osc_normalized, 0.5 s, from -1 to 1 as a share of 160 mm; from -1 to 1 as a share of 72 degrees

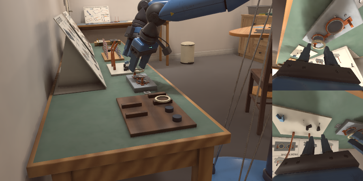R 521 -327 83, 45 21 -87, -42 91 0, 26. L 519 -161 66, 24 -42 -88, 87 50 0, 45. Base. Camera 723 731 302, -20 -92 -35, -97 23 -4

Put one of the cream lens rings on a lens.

[0.000, 0.000, 0.000, 0.000, 0.000, 0.000, 0.45, 0.004, -0.018, -0.048, 0.000, 0.000, 0.000, 0.25, 0.000, 0.000, 0.000]
